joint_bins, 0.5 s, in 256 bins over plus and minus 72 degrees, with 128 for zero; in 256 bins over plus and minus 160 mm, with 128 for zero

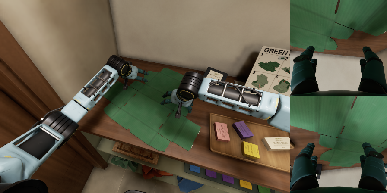R joints 77 30 -92 99 57 -74 -9, 530 -68 916, 37 4 -93, 12 99 9, 112, tips 19 -66 131, 19 66 131, -19 66 131, -19 -66 131. L joints 42 19 -34 75 27 -65 -68, 684 166 918, 62 -14 -77, 11 99 -9, 112, tips 19 66 131, 19 -66 131, -19 -66 131, -19 66 131. Torso joints 730. Base. Head 10 50. Camera 129 14 1426, 63 11 -77, 17 -99 0

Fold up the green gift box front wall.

123 127 126 122 119 135 129 255 128 128 128 128 128 128 128 128 128 128 128 128 129 122 126 113 123 143 128 255 128 128 128 128 128 128 128 128 128 128 128 128 128 128 128 128 128 128
